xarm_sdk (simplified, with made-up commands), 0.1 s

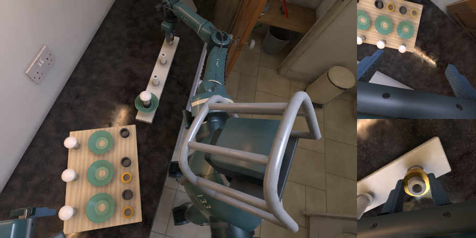R 111 -774 80, -2 -2 -100, -60 -80 3, 41. L 447 102 476, 0 0 -100, 0 100 0, 110. Base. Camera 227 49 903, -11 -38 -92, -99 12 7
right.set_servo_cartesian([111.3, -774.4, 80.1, 178.4, 0.0, -37.0])
right.set_gripper_position(313)
left.set_servo_cartesian([446.6, 101.8, 475.9, -179.9, 0.1, -180.0])
left.set_gripper_position(850)
base.move(0.0, 0.0, 0.0)

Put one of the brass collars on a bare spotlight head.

right.set_servo_cartesian([111.3, -774.4, 60.1, 178.5, 0.0, -37.0])
right.set_gripper_position(285)
left.set_servo_cartesian([446.7, 101.8, 475.8, -179.9, 0.1, -180.0])
base.move(-0.2, 0.1, 0.0)
